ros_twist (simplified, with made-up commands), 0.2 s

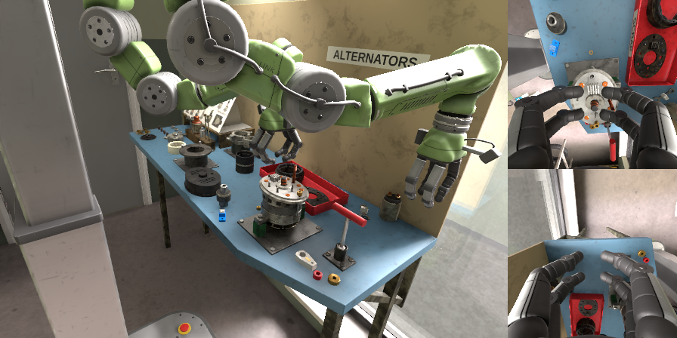R 526 -375 195, 0 0 -100, -100 1 0, 24, tips 19 -20 146, 18 20 147, -18 20 146, -18 -20 147. L 366 -58 189, 0 -1 -100, 99 -13 0, 22, tips 18 19 131, 18 -19 131, -18 -19 131, -18 19 131. Base. Camera -97 -591 500, 54 72 -43, 81 -58 4

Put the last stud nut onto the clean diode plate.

right_twist: {linear: {x: 0.000, y: 0.000, z: 0.000}, angular: {x: 0.00, y: 0.00, z: 0.00}}
right_gripper: {position: 0.025}
right_thumb: {thumb_x: 0.000, thumb_y: 0.000, thumb_z: 0.000}
right_index: {index_x: 0.000, index_y: 0.000, index_z: 0.000}
right_middle: {middle_x: 0.000, middle_y: 0.000, middle_z: 0.000}
right_ring: {ring_x: 0.000, ring_y: 0.000, ring_z: 0.000}
left_twist: {linear: {x: 0.011, y: 0.190, z: -0.142}, angular: {x: -0.01, y: -0.02, z: 0.36}}
left_gripper: {position: 0.022}
left_thumb: {thumb_x: 0.000, thumb_y: 0.000, thumb_z: 0.000}
left_index: {index_x: 0.000, index_y: 0.000, index_z: 0.000}
left_middle: {middle_x: 0.000, middle_y: 0.000, middle_z: 0.000}
left_ring: {ring_x: 0.000, ring_y: 0.000, ring_z: 0.000}
cmd_vel: {linear: {x: 0.000, y: 0.000}, angular: {z: 0.00}}
